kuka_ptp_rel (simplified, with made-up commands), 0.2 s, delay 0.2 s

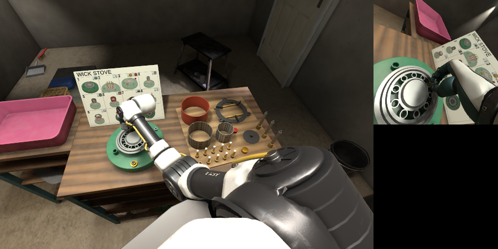R joints 30 -4 73 13 -64 -27, 610 -149 129, 8 1 -100, 90 44 7, 0, tips 15 40 123, 24 54 125, 6 55 124, -10 43 56, -22 42 51. Torso joints 459. Base. Head -39 52. Camera 51 -50 775, 48 -39 -79, -62 -78 0

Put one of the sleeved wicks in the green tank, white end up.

PTP_REL {A1 0.05, A2 0.12, A3 -0.92, A4 0.24, A5 0.84, A6 -0.25}
